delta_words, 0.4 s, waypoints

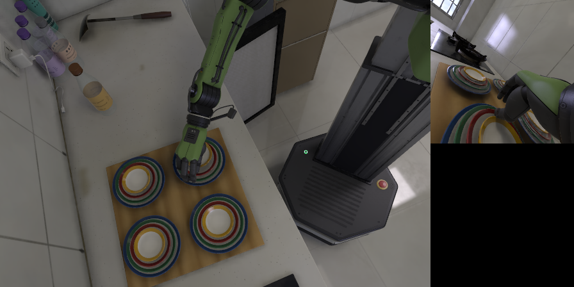R -150 788 275, -15 88 -44, -30 -47 -83, 21, tips 16 29 124, 24 65 125, 6 66 125, -10 40 66. Base. Camera 1254, -10 90 42, 99 11 0

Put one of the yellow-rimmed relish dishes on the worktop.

R right 3 away 18 ccw 5 open 2t499498500i500500499m500500500r500500500 B500500500
